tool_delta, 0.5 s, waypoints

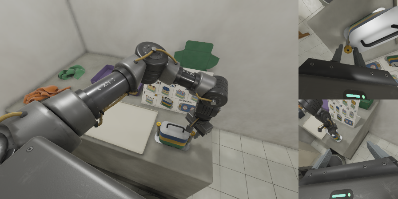R 446 283 132, -31 71 64, 90 0 43, 110. L 216 571 313, 0 100 0, -49 0 87, 33. Base. Camera 709, 0 73 69, 100 0 0

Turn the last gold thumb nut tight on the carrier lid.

R500500500 L500500500500500500488 B500500500
